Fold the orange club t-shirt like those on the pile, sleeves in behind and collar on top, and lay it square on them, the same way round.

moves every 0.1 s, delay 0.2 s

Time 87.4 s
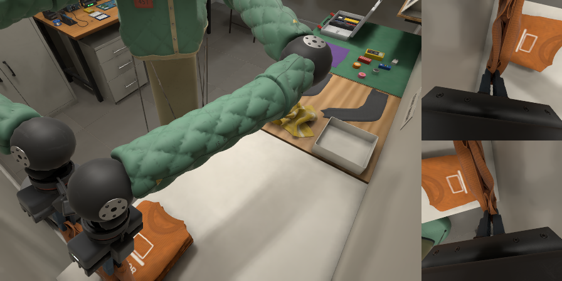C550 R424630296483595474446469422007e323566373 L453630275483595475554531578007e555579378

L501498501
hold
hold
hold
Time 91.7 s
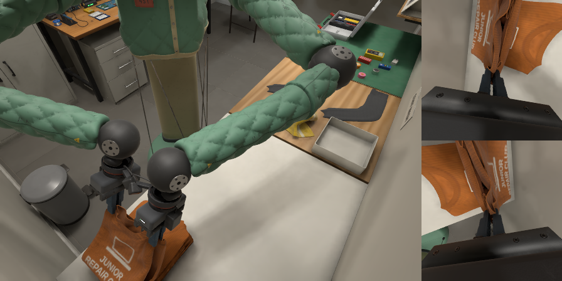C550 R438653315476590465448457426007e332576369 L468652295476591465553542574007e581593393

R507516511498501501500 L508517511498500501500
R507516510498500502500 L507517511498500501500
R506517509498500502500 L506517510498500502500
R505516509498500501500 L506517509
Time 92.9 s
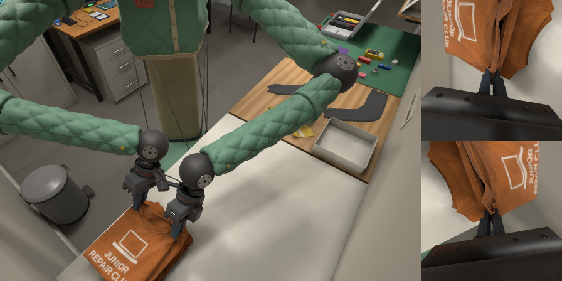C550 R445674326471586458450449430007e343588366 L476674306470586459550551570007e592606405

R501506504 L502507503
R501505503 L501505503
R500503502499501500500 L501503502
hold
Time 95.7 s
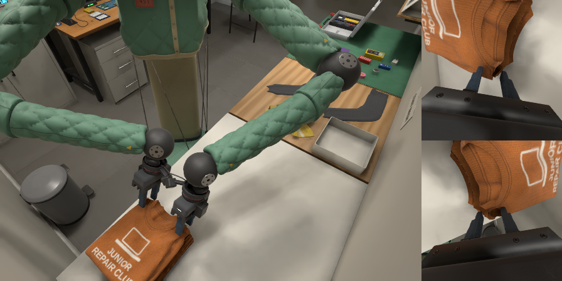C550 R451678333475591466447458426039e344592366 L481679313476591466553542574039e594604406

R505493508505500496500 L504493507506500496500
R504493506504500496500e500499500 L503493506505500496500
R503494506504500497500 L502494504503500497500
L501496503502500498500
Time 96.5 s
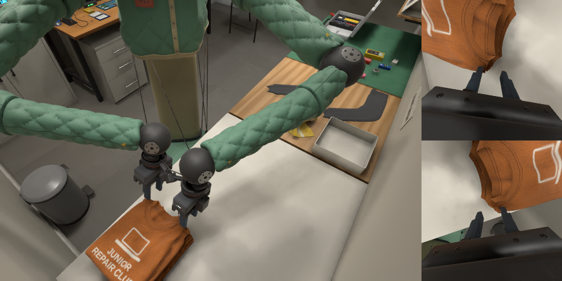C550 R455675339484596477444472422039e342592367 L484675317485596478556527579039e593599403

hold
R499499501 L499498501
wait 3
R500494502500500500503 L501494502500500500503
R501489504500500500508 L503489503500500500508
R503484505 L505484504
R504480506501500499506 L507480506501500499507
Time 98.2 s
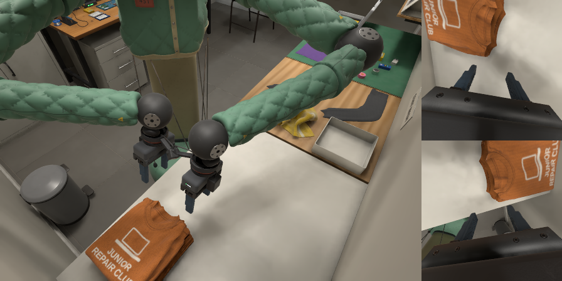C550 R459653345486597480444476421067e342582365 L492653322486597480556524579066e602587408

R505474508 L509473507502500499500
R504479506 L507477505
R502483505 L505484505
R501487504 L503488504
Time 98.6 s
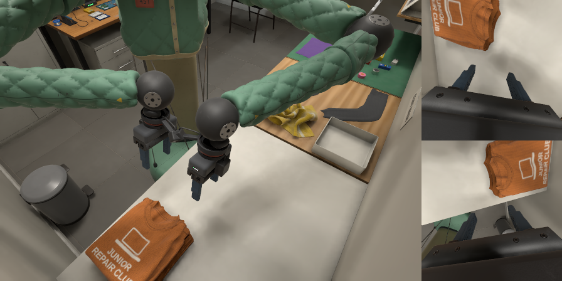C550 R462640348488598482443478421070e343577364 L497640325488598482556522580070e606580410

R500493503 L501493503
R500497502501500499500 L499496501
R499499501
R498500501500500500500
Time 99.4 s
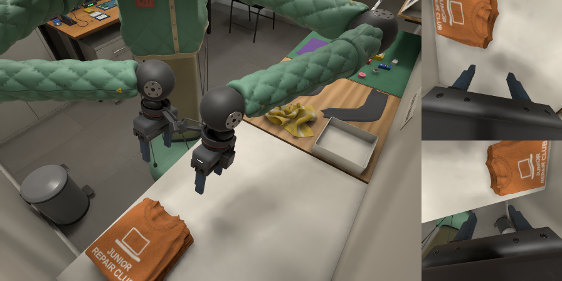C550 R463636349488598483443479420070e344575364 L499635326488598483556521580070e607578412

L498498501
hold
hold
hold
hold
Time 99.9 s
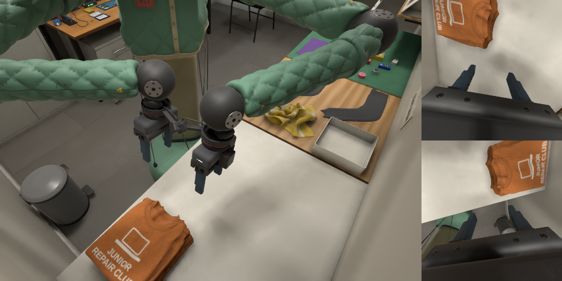C550 R463635349488598483443479420070e344575364 L499635326488598483556521580070e607578412

hold
hold
hold
hold
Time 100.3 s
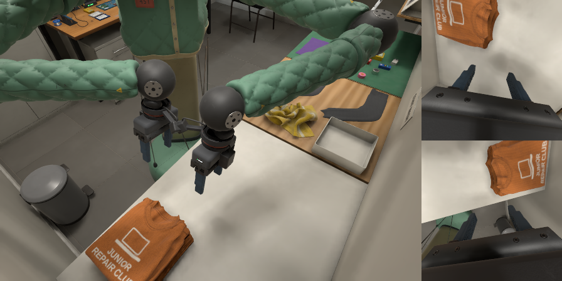C550 R463635349488598483443479420070e344575364 L499635326488598483556521580070e607578412

hold
hold
hold
hold
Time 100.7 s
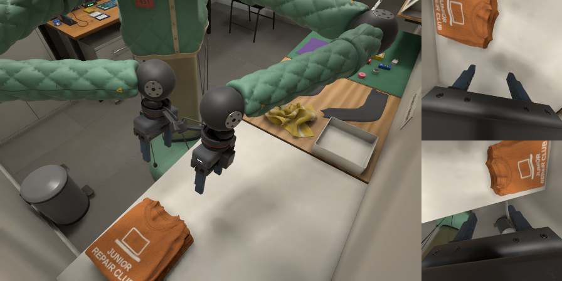C550 R463635349488598483443479420070e344575364 L499635326488598483556521580070e607578412

done
